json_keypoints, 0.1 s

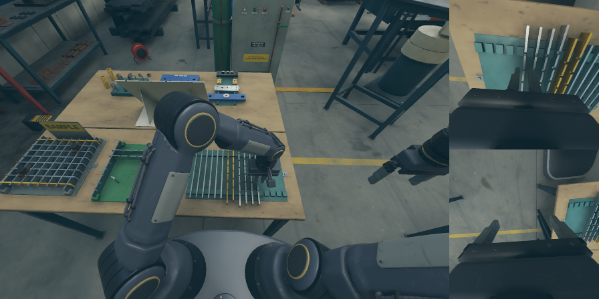R 294 -489 259, 0 0 -100, 0 100 0, 110. L 380 -132 72, 0 0 -100, 0 100 0, 17. Base. Camera 46 0 723, 60 2 -80, 3 -100 0
{"right": {"points": [294.1, -489.1, 378.6, 293.8, -553.9, 258.5, 293.8, -423.9, 258.7]}, "left": {"points": [380.4, -131.7, 191.9, 380.2, -113.6, 71.8, 380.2, -150.5, 71.9]}, "base": [0.0, 0.0, 0.000]}

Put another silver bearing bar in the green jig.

{"right": {"points": [293.8, -488.9, 378.7, 293.5, -553.8, 258.7, 293.5, -423.8, 258.7]}, "left": {"points": [393.0, -131.3, 186.2, 392.8, -113.2, 66.2, 392.8, -150.0, 66.3]}, "base": [0.1, -0.1, 0.000]}
